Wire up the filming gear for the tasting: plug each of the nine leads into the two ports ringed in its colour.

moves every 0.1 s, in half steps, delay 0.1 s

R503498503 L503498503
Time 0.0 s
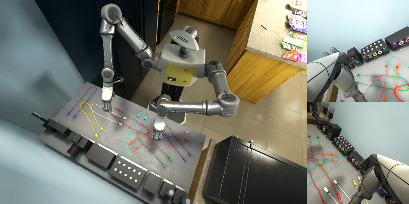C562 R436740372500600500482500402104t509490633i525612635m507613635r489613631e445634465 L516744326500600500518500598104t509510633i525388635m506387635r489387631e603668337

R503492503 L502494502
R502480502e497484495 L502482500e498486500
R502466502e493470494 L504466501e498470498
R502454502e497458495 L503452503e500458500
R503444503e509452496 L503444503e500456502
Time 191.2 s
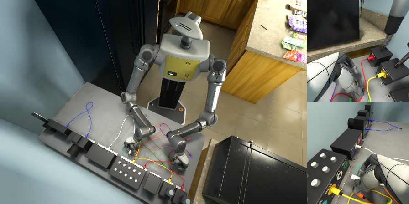C562 R470794294507582442415535539000t518542622i519564622m507548568r489546560e466762396 L552782270461586468413476542010t517468622i518430623m507453580r489457571e614754354

R495522474t504535476i509463472e530498478
Rt504535476
Rt504535476
Rt504535476
Rt504535476
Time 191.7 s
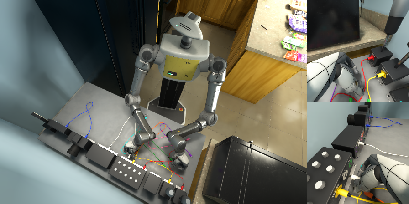C562 R469797291506581442416535541000t518542622i519564623m507548568r489546560e469762393 L552782270461586468413476542010t517468622i518430623m507453580r489457571e614754354

R498498498500498500500t504535476
R494496490502492500500t504535476
R494496488502492500500t504535476
R497498493t504535476
R499498496t504535476
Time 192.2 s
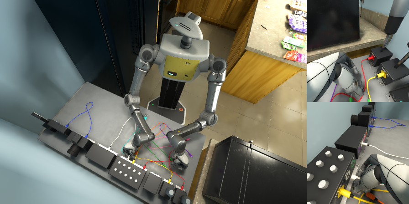C562 R468797289508582443414534537000t518542622i519564623m507548568r489546560e468761392 L552782270461586468413476542010t517468622i518430623m507453580r489457571e614754354

R499496496t504535476
R497496493t504535476
R496498491t504535476
R495498493t504535476
Rt504535476
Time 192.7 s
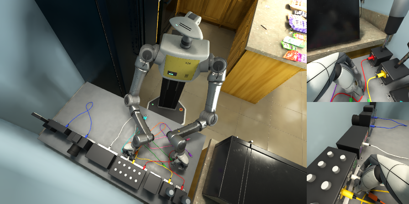C562 R467797287508582443414534538000t518542622i519564622m507548568r489546560e469760391 L552782270461586468413476542010t517468622i518430623m507453580r489457571e614754354

Rt504535476
Rt504535476
Rt504535476
R495496493t504535476
R493496486t503535476
R492498482t503535476
R493498484t503535476
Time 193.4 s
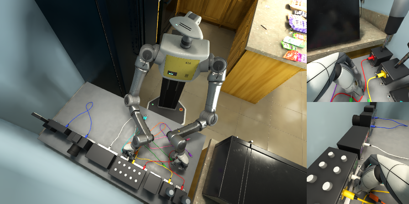C562 R467797286508582443414534538000t518542622i519564622m507548568r489546560e469760389 L552782270461586468413476542010t517468622i518430623m507453580r489457571e614754354

R493498486t505535477
Rt505535477i509463472
Rt505535477
Rt505535477
Rt505535477
R493498492t505535477
R496498499t505535477
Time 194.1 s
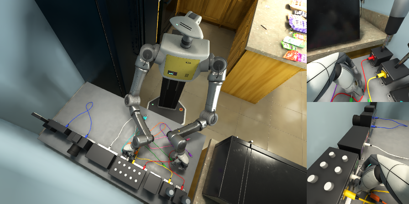C562 R467797286508582444414534538000t518542621i519564622m507548568r489546560e469759389 L552782270461586468413476542010t517468622i518430623m507453580r489457571e613754354

R499498504t505535477
R501498506t505535477
R501498506t505535477
Rt505535477
R501498504t505535477
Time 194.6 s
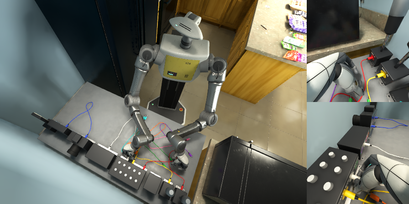C562 R467797286508582443414535538000t518542621i519564622m507548568r489546560e469760390 L552782270461586468413476542010t517468622i518430623m507453580r489457571e613754354

Rt505535476
Rt505535476
Rt505535476
Rt505535477
Rt503528484i506470481 L507496506500502500500
R501498504498500500500t501510495i502488495 L534486522499512496500
Rt500499500i499500500 L565474541498522489500
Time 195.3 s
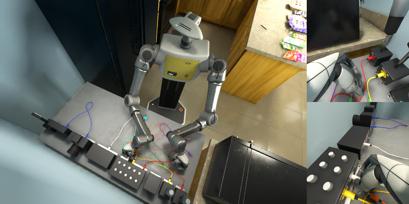C562 R467797286508582443414535537000t518542622i519564622m507548568r489546560e469760391 L553782271461587469413476544010t517468622i518430623m507453580r489457571e617755355

Ri500501500 L591464553497532485500e610504520
Ri500502500 L602462558494542480500e632492525
Rt500500499i500501500 L605462562493546478500e640482535
Rt500498499i500503499 L601462561494544480500e636472543
Rt499496499i499504499 L590464555493536484500e621468543
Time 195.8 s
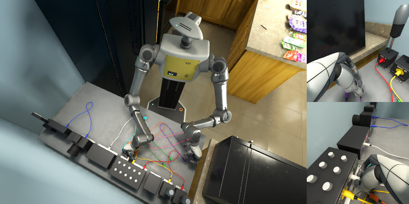C562 R467797286508581443414535537001t518540622i519566623m507548568r489546560e469761391 L576774284466591476428491569010t517468622i518430623m507453580r489457571e645754361

R503492503i499504500 L574470547494528488500e598468540
R511466513500500502500t499496501i499502501m500499503r500499503 L541482528
R523442524502496502500t499496501i500500501m500499507r500499506e494496499 L512492509500504498500
R544446530503480505500i500499501m500499509
R565458529504464511500m500499508r500499506 L498498502
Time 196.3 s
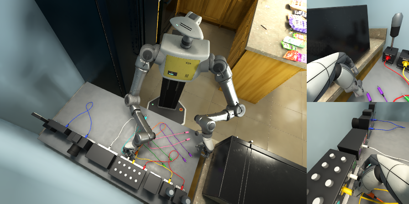C562 R470791289508582443413534536008t517535622i518571623m507547571r489545563e468761391 L592768293469593479443500582010t517468622i518430623m507453580r489457571e666748369

R584474519503452515500t500499500m499500505r500499505
R597486505502444517500t500499500m499500503r500498504e493494492
R599494489500438518500e491486484
R595498478498436518500m500500502e493482478
R594506474496436518500r500500501e495480476
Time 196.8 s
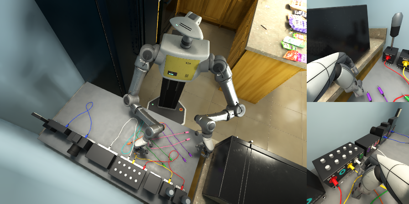C562 R496784290522585453402518488010t517532622i518570624m506547579r489543571e466759390 L592768293469593479443500582010t517468622i518430623m507453580r489457571e666748369

R594516476494438517500e497482479
R588526481491442514500e500488484
R579534485492448510500e503494488
R563536492492462507500e506498493
R546530496493474503500
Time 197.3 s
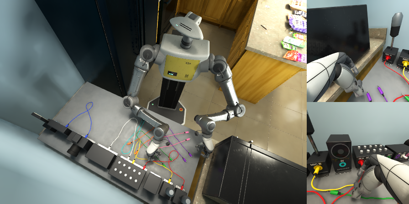C562 R519790285530587462419503442010t517532622i518570624m507546580r489543572e467756386 L592768293469593479443500582010t517468622i518430623m507453580r489457571e666748369

R525516499496486501500
R506504501498494500500
R500500502
hold
hold
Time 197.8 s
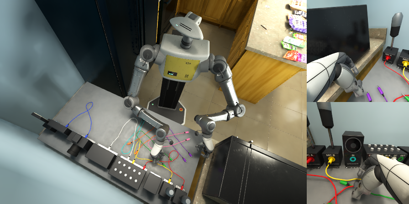C562 R525795284533587463427499432010t517532622i518570624m507546580r489543572e468757386 L592768293469593479443500582010t517468622i518430623m507453580r489457571e666748369

hold
R498498502 L498498502
L495498503
hold
R498498502
L500498502
hold
R502498500500508500500t500497500i500502500
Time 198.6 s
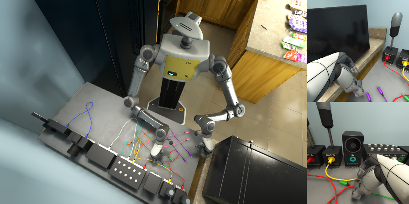C562 R525795284533587463427500432010t517532622i518570624m507546580r489543572e467757386 L592768293469593479443500582010t517468622i518430623m507453580r489457571e665748369

R509502496500524500500
R516506491500538500500
R521506488500548500500e590504475
R521506488500556500500e603494470
R521506488500560500500e616486468
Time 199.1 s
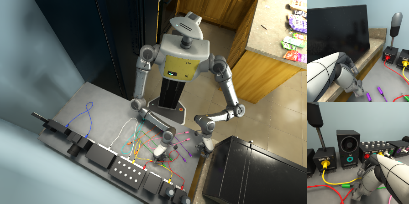C562 R528796281521587455409500458014t516530622i518572624m507547580r489543572e481758383 L592768293469593479443500582010t517468622i518430623m507453580r489457571e665749369

R521508490500558502500e616476466
R518512494500554502500e601462461
R513516495500546500500e579456460
R507520497500532500500e558460468
R502524500500520500500e538470478
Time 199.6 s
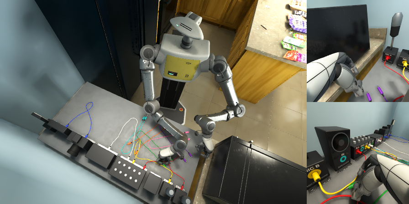C562 R532802278497587450400500507014t516529622i518572624m507547580r489543572e509750372 L592768293469593479443500582010t517468622i518430623m507453580r489457571e665748369

R500526502e518478484
R499526504e508486490
R497522503e508492493
R498512502500492500500e491496494
R498504500500480500500e462502496
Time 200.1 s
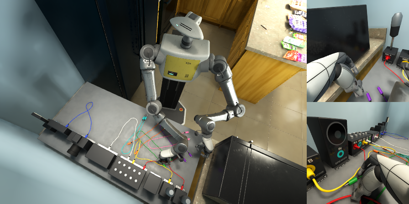C562 R532808277495587450401500510014t516529622i518572624m507547580r489543572e511747370 L592768293469593479443500582010t517468622i518430623m507453580r489457571e665748369

R496500499500470500500
R496500501500468498500e450518511
R496500499500466498500
R498500500500466500500t500500501
R498500500500468500500
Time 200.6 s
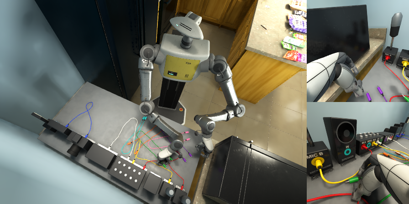C562 R533808277510587451402500479013t516530622i518572623m507547580r489543572e496750372 L592768293469593479443500582010t517468622i518430623m507453580r489457571e665748369

R496500499500468500500t500500501
R496500501500466500500
R496500501500466500500
R496500499500468500500e453490500
R494500499500468500500
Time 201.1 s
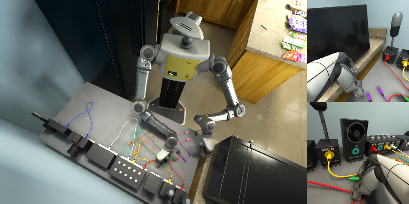C562 R533808276523587456411500454013t516531622i518572623m507547580r489543572e485751373 L592768293469593479443500582010t517468622i518430623m507453580r489457571e665748369

R494500499500468500500t500499501
R496500499498466498500
R496500499498474498500t500499500
R496500501500488500500t500498500
hold
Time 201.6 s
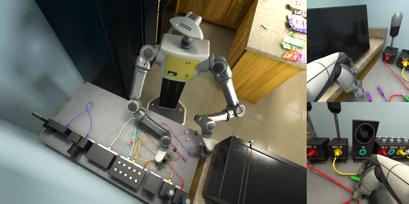C562 R533808275534587463426500433013t516530622i518572623m507547580r489543572e474748374 L592768293469593479443500582010t517468622i518430623m507453580r489457571e665748369

hold
hold
R497500503498498500500t501503500i500497500
Rt501505500i500495500
R498500502498500498500
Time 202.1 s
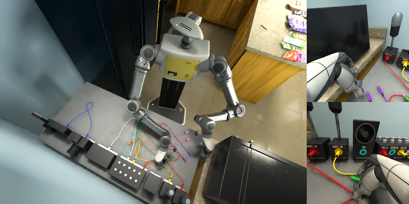C562 R533808275534586463427500432012t516531622i518571624m507547580r489543572e474748374 L592768293469593479443500582010t517468622i518430623m507453580r489457571e665748369

Rt501505500i501495500
Rt501505500i501495500
Rt501505500
Rt501505500i500495500
Rt500501500i499500500
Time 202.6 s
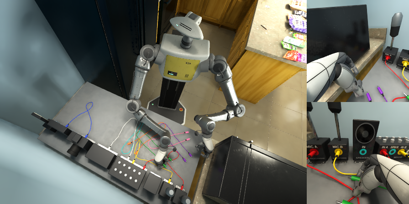C562 R533808275535586463427501432002t517537623i519564624m507546580r489543572e474748374 L592768293469593479443500582010t517468622i518430623m507453580r489457571e665748369

Rt502516494i503484492m500500498r500500498
Rt504531484i507471480m500500496r500500497
Rt506541474i509464469r500500497
Rt506540475i508466470m500500496r500500497
R497498503t506540476i509466472m500500497r500500497
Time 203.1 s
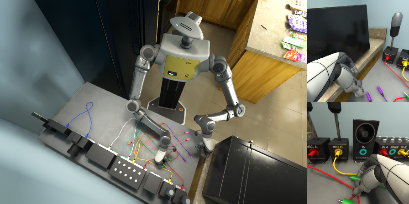C562 R533808275535586463427501432000t518540622i519561622m507547577r489543569e474748374 L592768293469593479443500582010t517468622i518430623m507453580r489457571e665748369

R497480503500500502500t506538476i509465472m500500497r500500497e493488492
R495458503499500504500t505537476m500500497r500500497e487482487
R491436512500502502500t505536476m500500497r500501497e475480490
R487420524500504500500t505536476m500500497r500501497e466480495
R479402538496506501500t505536476m500500497r500501497e457478501
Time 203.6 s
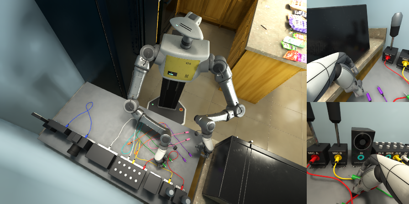C562 R532798277533587462426499433000t518542622i519564622m507547572r489544564e470745373 L592768293469593479443500582010t517468622i518430623m507453580r489457571e665748369

R472388553493506505500t505536476m500501497e450478505
R466380562490508506500t505536476r500501498e447478509
R460380567488508508500t505536476e451478510
R460382567486508507500t505536476m500501499r500502499e455478508
R461380565484508507500t505536476e462476506
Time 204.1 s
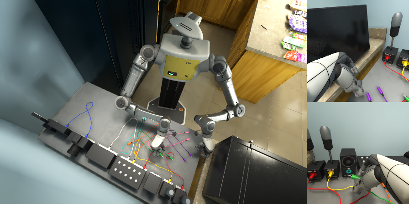C562 R523767292526584453422490439000t518542622i519564622m507548568r489545561e456740375 L592768293469593479443500582010t517468622i518430623m507453580r489457571e665748369

R465374554482508508500t505536476e472468496
R469370538479508510500t505536476e481460484
R476368515477508509500t505536476e492452470
R485364493475506509500t505536476e500442461
R493362478474506508500t505536476e508436457
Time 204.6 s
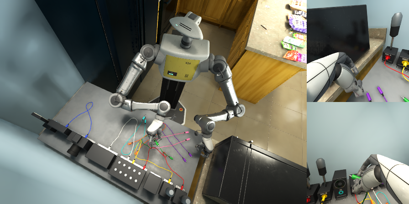C562 R514729300516574434419471449000t518542622i519564622m507548568r489547560e448727371 L592768293469593479443500582010t517468622i518430623m507453580r489457571e665748369

R496364472472504508500t505536476e510432457
R498366479472504508500t505536476e509432461
R501362488470504506500t505536476e510432465
R502364502470502504500t505536476e506434473
R498366516469500503500t505536476e500438480
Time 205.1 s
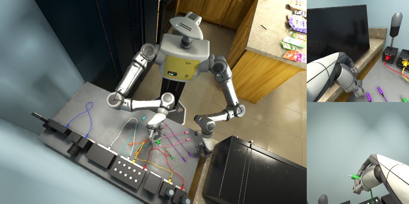C562 R514691295509555417420454462000t518542622i519564622m507548568r489547560e451708361 L592768293469593479443500582010t517468622i518430623m507453580r489457571e665748369

R497366530469500503500t505536476e516476483
R495368542469500503500t505536476e532506485
R493372548469500501500t505536476e532506485
R495374552469498499500t505536476e533490483
R496372546472498498500t505536476e540490478
